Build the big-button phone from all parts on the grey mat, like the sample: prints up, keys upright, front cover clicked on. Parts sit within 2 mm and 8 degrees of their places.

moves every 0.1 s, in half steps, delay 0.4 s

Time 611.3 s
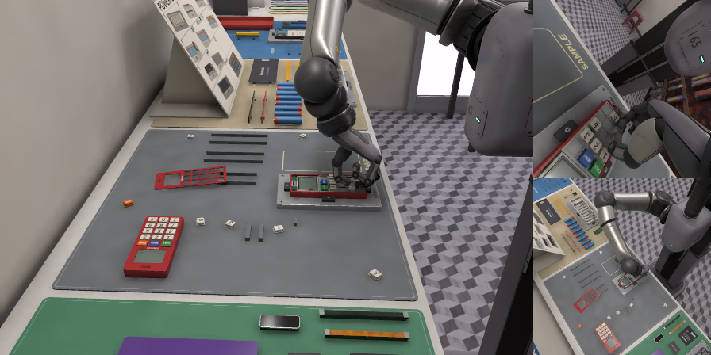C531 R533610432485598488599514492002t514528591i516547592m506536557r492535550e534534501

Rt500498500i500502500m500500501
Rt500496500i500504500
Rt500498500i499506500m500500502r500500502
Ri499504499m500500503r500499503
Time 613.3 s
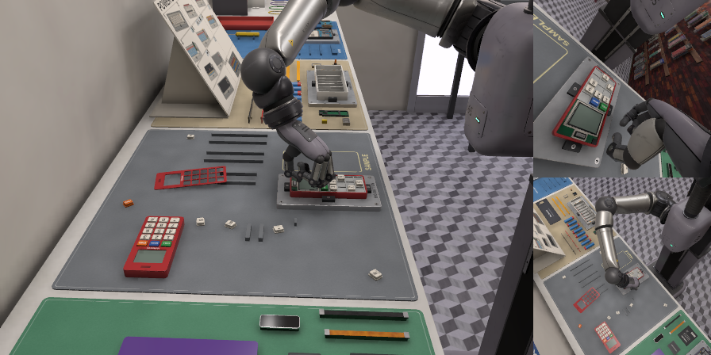C531 R507605425488599498584508446006t514526590i515553592m506536562r492534555e531537493

R390500468497570492500
R397500470496562495500e487542439
R412508473496548495500e489548432
R429518478498538497500
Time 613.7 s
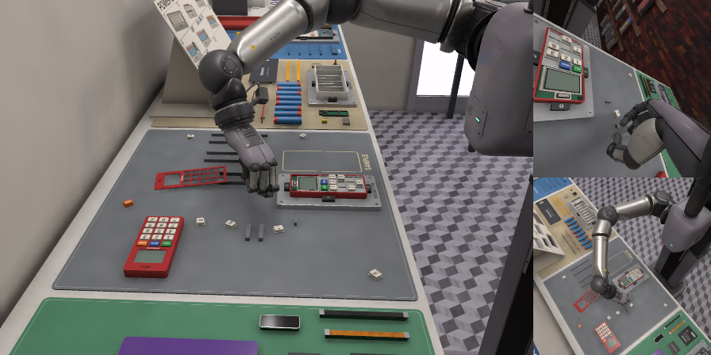C531 R487606419495600502551504414006t514526590i515553592m506536562r492534555e527545486

R456528487499524498500
R478530492500514500500
R493520498
R499510498
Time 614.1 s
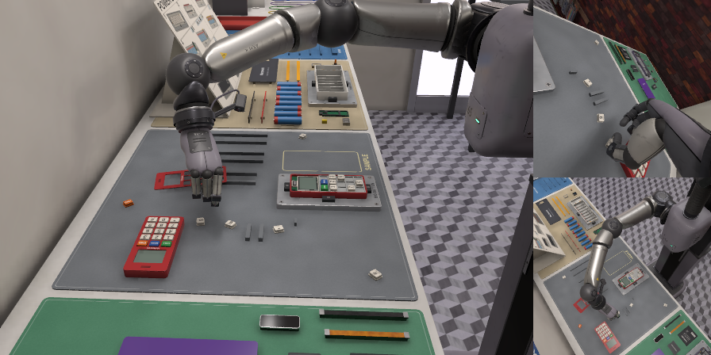C531 R471607415500600500521500402006t514526590i515553592m506536562r492534555e526553475

hold
hold
hold
hold
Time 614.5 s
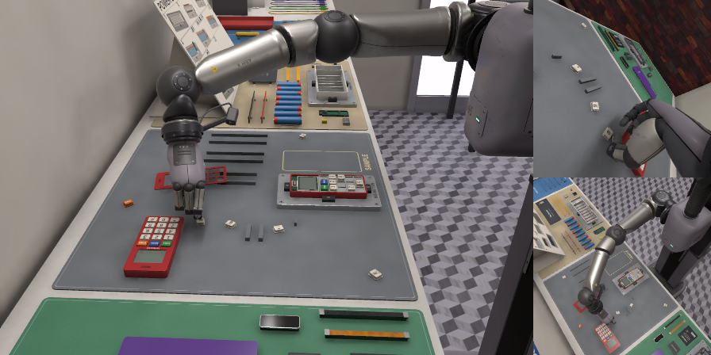C531 R468611414500600500515500401006t514526590i515553592m506536562r492534555e526556471

hold
hold
hold
R503498500
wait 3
R504510502
R507522502498502501500
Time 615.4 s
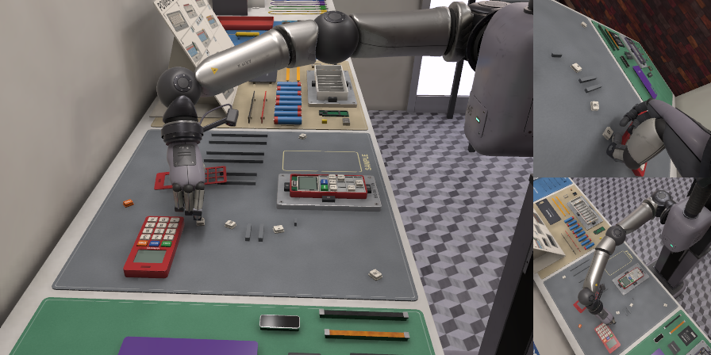C531 R468611414500600500515500401006t514526590i515553592m506536562r492534555e526556471

R507528502
R506524501
hold
R503506498
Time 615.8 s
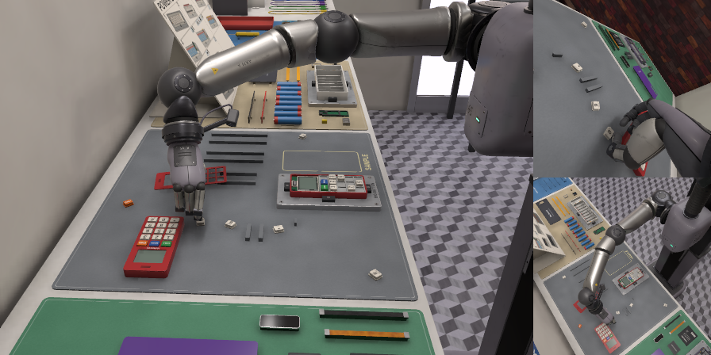C531 R468613414500600500515500401006t514526590i515553592m506536562r492534555e526556472

hold
hold
hold
Rt500504500i500495500
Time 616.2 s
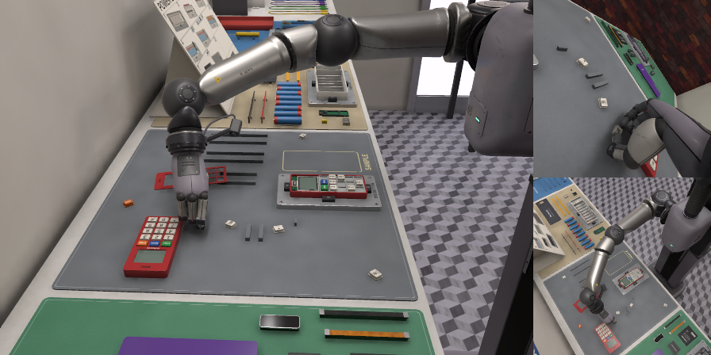C531 R469616414500600499514499401006t514526590i515553592m506536562r492534555e526558473

hold
Ri501495500
Rt500499500i500499499
Rt501501499i501497498m500500499r500500499
Rm500500498r500500497
R503488500500496500500t500503499m500500497
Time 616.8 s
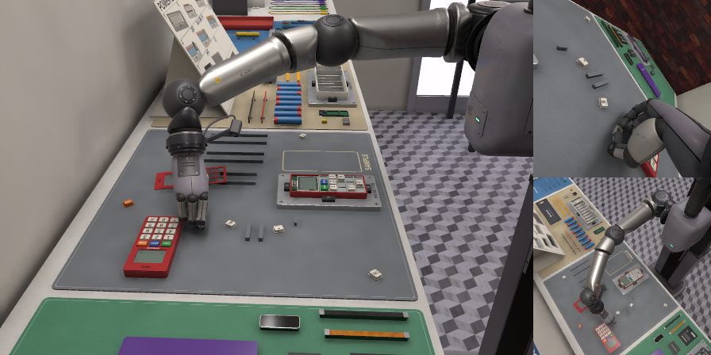C531 R469616414500600499514499401003t514528591i515550592m506536562r492534555e526558473

R503470500500492500500
R512450503501476502500m500500497r500501498
R533442509502454503500i500497499
R557448516504428505500t501503498r500501498
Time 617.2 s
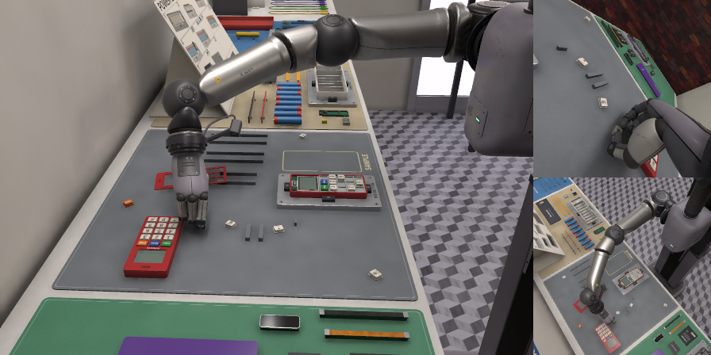C531 R469616414500600499514499401003t515527590i516550591m506536560r492534553e526558473

R573466524504410505500
R581484528502400506500
R584494528502398506500
R581498528499396506500
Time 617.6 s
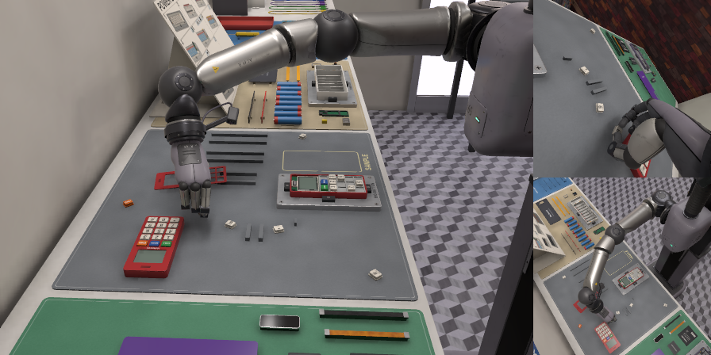C531 R471610415499600500526500403003t514527591i516550592m506536558r492535551e526555473

R580498526499396506500
R574498525499394506500
R574498525499396506500
R573498524497396505500
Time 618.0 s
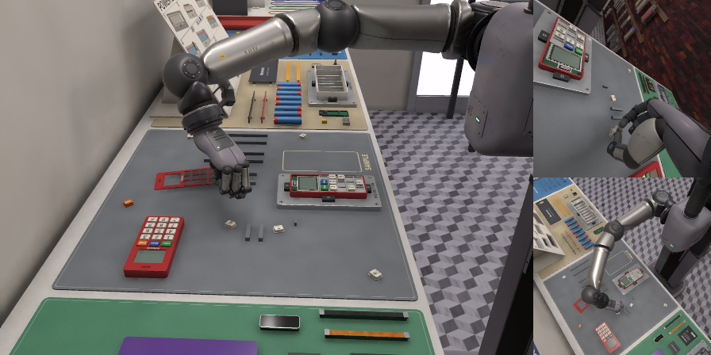C531 R485605420494600499578504437003t515527590i515550592m506536557r492535550e526551476

R574498525495396504500
R572500527494396502500
R572500527494396502500
R572500527494396502500
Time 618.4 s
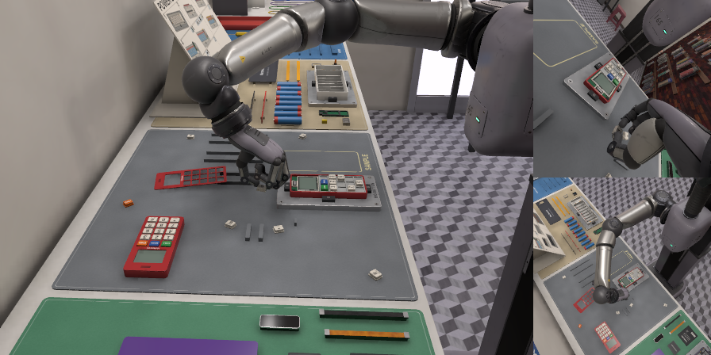C531 R497605424492600494600508494003t515527590i515550592m506536557r492535550e526548479

R577498526493396501500e509464521
R578498527494398499500e513454523
R580498526494404499500
R576500524496416498500
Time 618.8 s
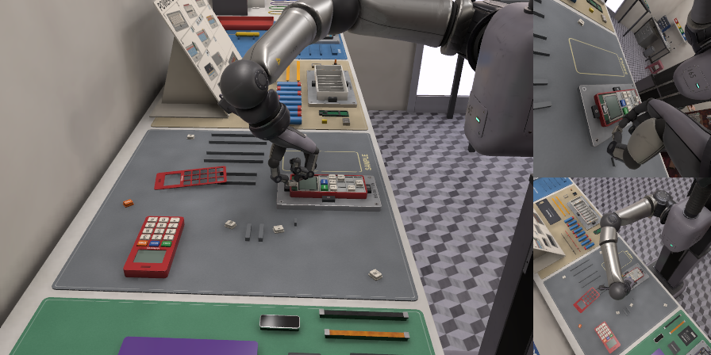C531 R508605428495599487588510546003t515527590i515550592m506536557r492535550e527545482

R570502524496428498500
R556508519498446497500
R541514513498466497500
R525516506500482497500
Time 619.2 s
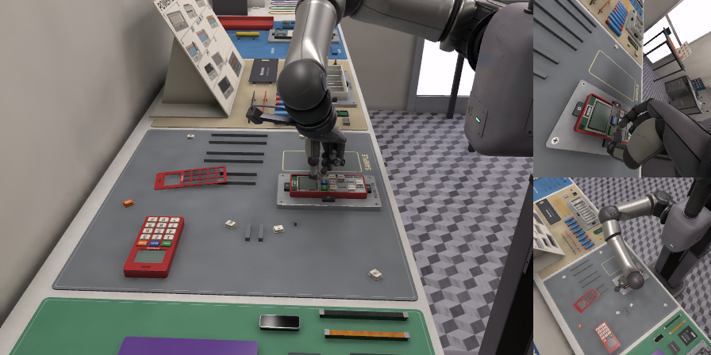C531 R523605433504598483540514591003t515527590i515550592m506536557r492535550e529537487

R512512503
hold
hold
hold
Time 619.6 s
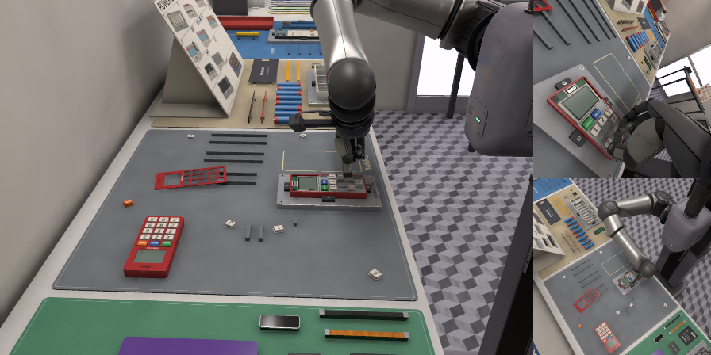C531 R532607436510598483512515598003t515527590i515550592m506536557r492535550e530536489

hold
hold
R500500497
hold
hold
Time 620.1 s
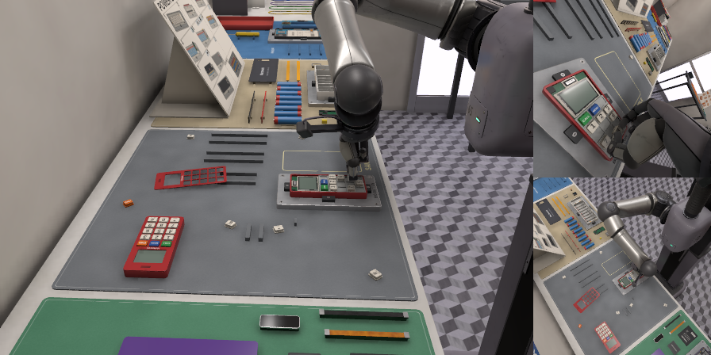C531 R533608437512598484509515598003t515527590i515550592m506536557r492535550e530537489

hold
R500506497
R500512497500498500500
R499514498
R499510498
R498506501
R498502501
R498500501
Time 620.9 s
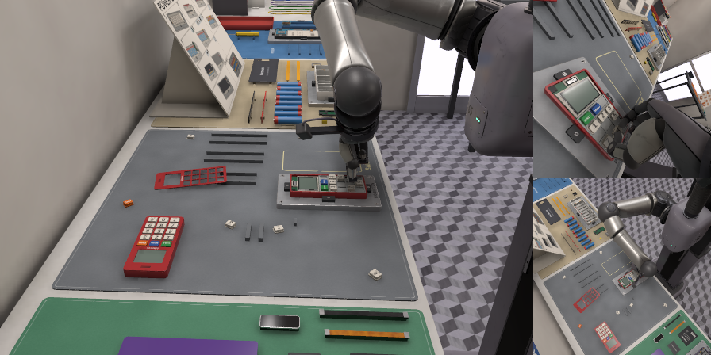C531 R533610437512598484508515599003t515527590i515550592m506536557r492535550e529538488

R498498501
R498498501
hold
hold
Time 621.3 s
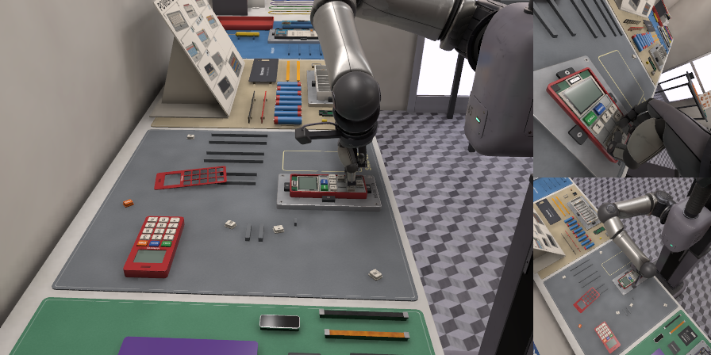C531 R533611437512598484508515599003t515527590i515550592m506536557r492535550e529538488

Rt499502499i500498499
Rt500501500i500499500
Rt500499500i500501500
Rt501498500i500502500
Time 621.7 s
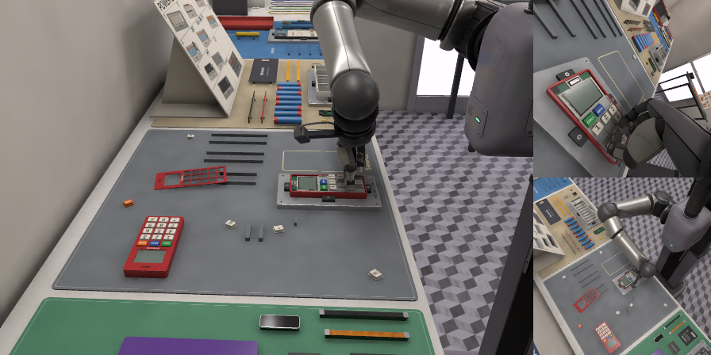C531 R532611437512598484508515599003t515527590i515550592m506536557r492535550e529538489

Rt500497500i499503500
Rt500499500i500503500m500500502r500499502
Ri500502500m500500504r500499504
Rr500499504
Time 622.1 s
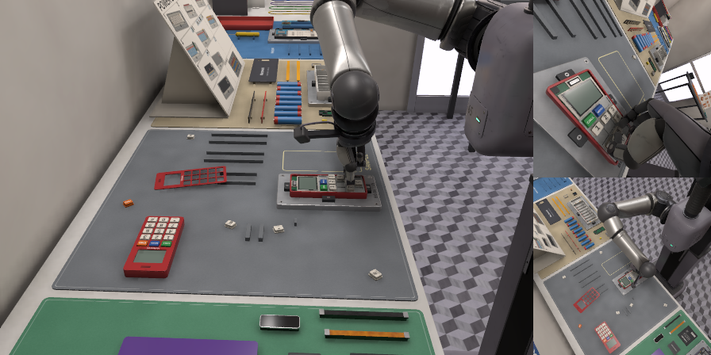C531 R532611437512598484508515599004t515527590i515550592m506536557r492535550e529538489

R500496500m500500503r500500503
R492482506500496500500r500500502
R478468515500492500500
R450468537501480502500
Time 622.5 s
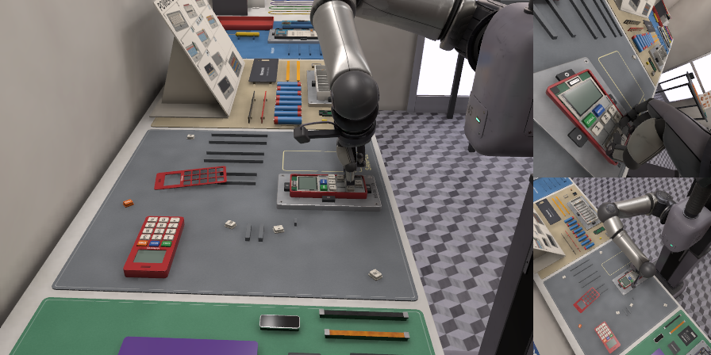C531 R532611437512598484508515599007t515525590i515553592m506536560r492534553e529538489

R421478558502466503500e521466537
R396490575505450506500e525470547
R384494585506438508500e527474550
R381496588506430508500
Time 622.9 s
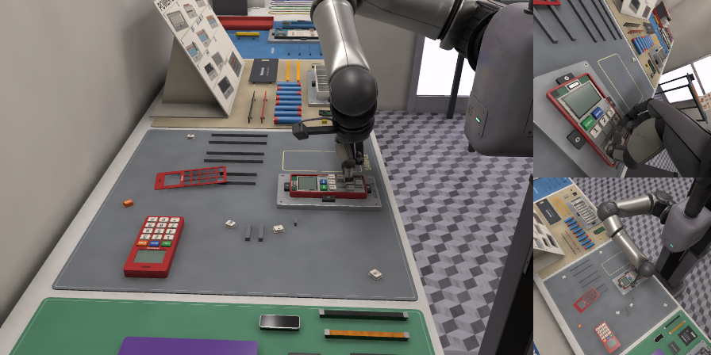C531 R530607439512598484505515599007t515525590i515553592m506536562r492534555e530536492

R381498588505426509500
R382498586505422509500
R383498588504420512500
R385498587503420513500
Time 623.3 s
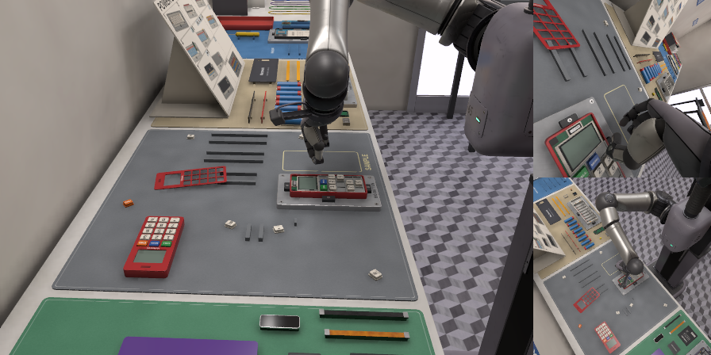C531 R513606452513599490476513596007t515525590i515553592m506536562r492534555e535532500

R385500587500420513500
R382500586500422513500
R382498589499424511500
R385498587499430511500
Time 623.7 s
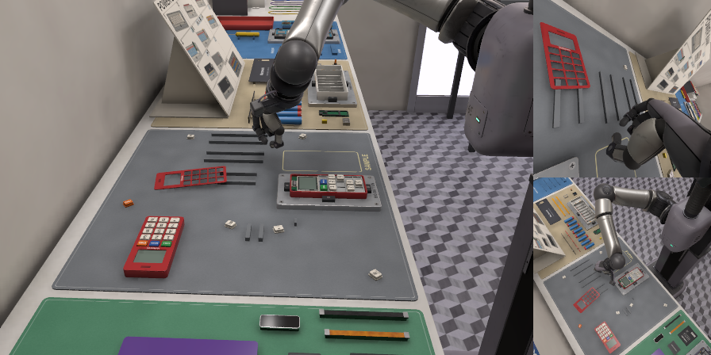C531 R492605467511599498436509576007t515525590i515553592m506536562r492534555e541532511

R390500583497438510500
R404508572496450508500
R421516558498462507500
R449524536497474505500
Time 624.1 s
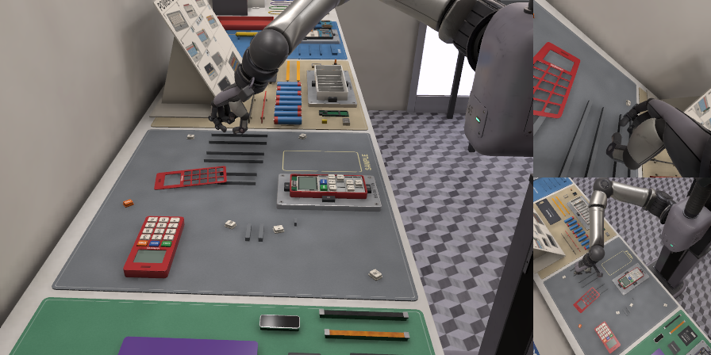C531 R475606480506600501411505545007t515525590i515553592m506536562r492534555e545535519

R472528517
R491522505500494503500
R497512500
hold
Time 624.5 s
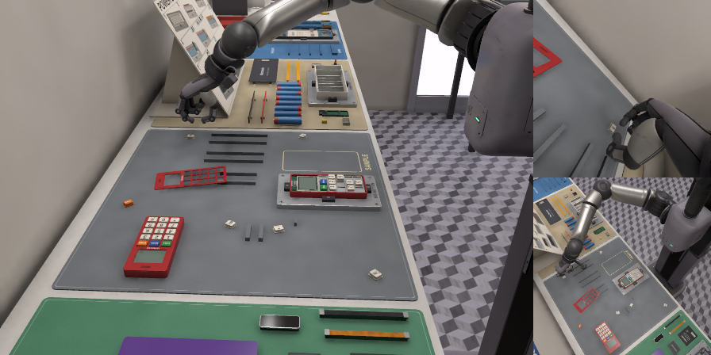C531 R456607494501600500401501512007t515525590i515553592m506536562r492534555e545541520

hold
hold
hold
hold
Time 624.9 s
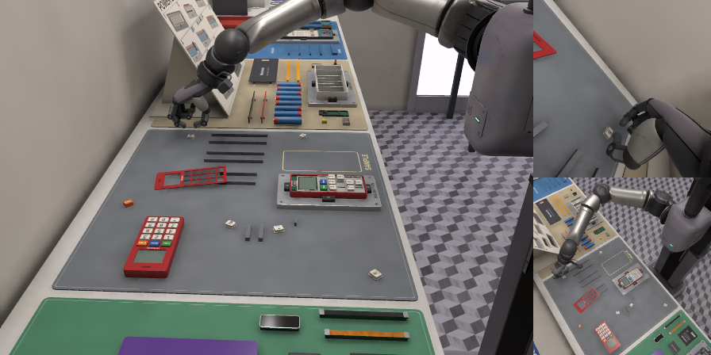C531 R454611496500600500400500508007t515525590i515553592m506536562r492534555e544543520

R502510496
R502522493500502500500
R502528493e492518496
R501524494
R500514497
hold
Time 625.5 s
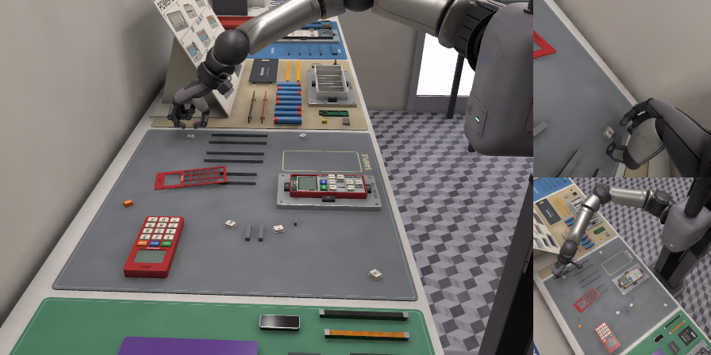C531 R454612496500600500400500508007t515525590i515553592m506536562r492534555e543544520

hold
hold
Rt500504501i500495500
hold
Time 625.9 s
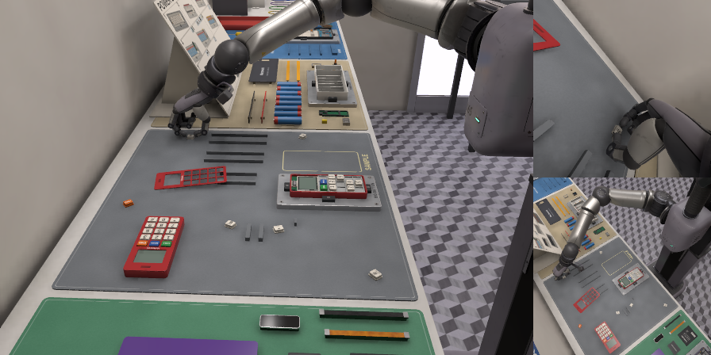C531 R454616495500600500400500509007t515525590i515553592m506536562r492534555e543546519

Rt500504500i501495500
Rt500499499i500499499
Rt500501498i501497498m500500499r500500499
Rm500500498r500500497
R502496499t500503499m500500497
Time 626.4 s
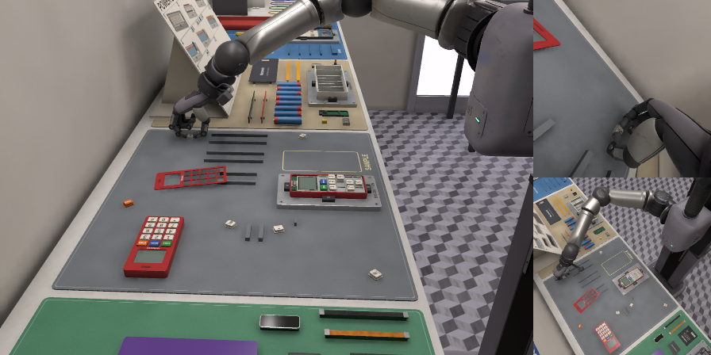C531 R454616495500600500400500509003t515527591i515550592m506536562r492534555e543546519

R502480499500504500500
R505460496500512500500m500500498r500500498
R516444488499534498500m500500498
R531442475499558498500t501503499i500497499r500501498
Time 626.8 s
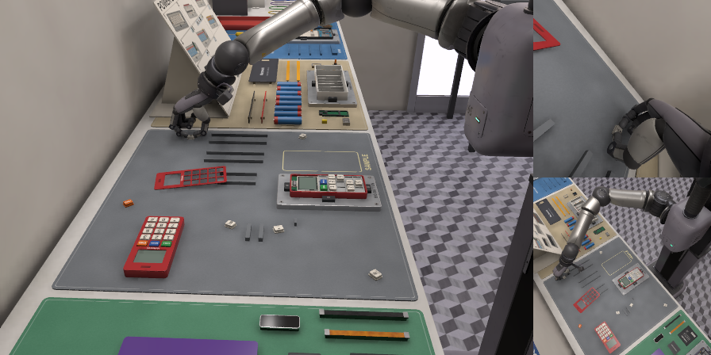C531 R454616495500600500400500509004t515527590i516549592m506536560r492534553e543546519

R547456463496580498500
R558472454496594498500
R564488452494600499500e477478462
R564494452496602501500e471488454
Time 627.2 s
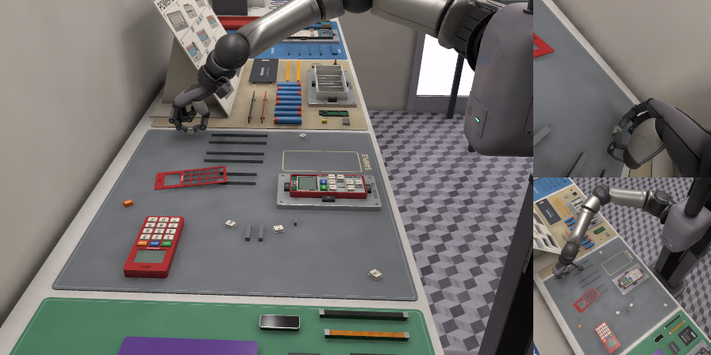C531 R455610494500600499402501520003t514527590i516549592m506536558r492534551e543541519

R561498451496604501500
R559498453496604501500
R558498454497604502500
R558500454497604502500
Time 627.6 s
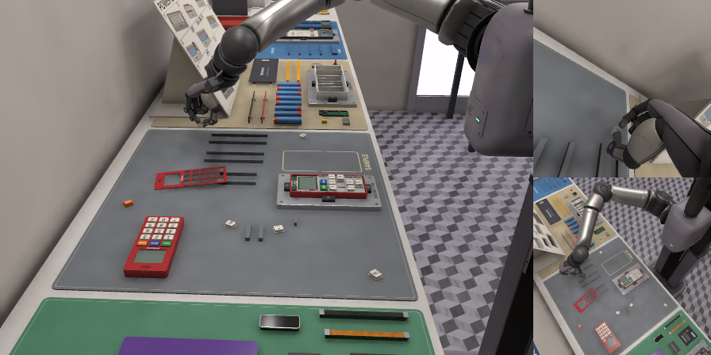C531 R463606488500600496421503562003t515527591i515549592m506536557r492535550e541537515

R558500457497604502500
R555498456495604504500
R553498458498604504500e483504460
R553498458499604506500e486500463
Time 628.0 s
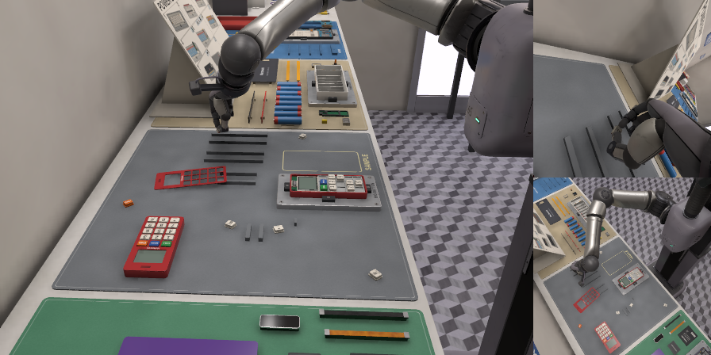C531 R474605479496600494479505598003t515527591i515549592m506536557r492535550e535536504

R553498458501604504500
R552498459499604506500
R552500459499604506500
R552500459502604506500
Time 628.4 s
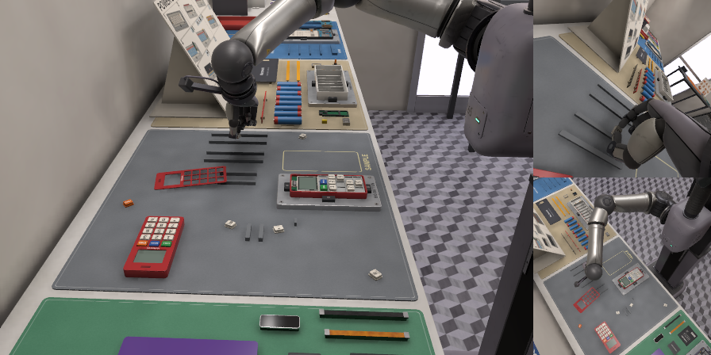C531 R483605472491599496539507592003t515527591i515549592m506536557r492535550e532537497

R552498459504604505500
R552498459504604505500
R550498457502604503500
R552498456504604502500e515506542
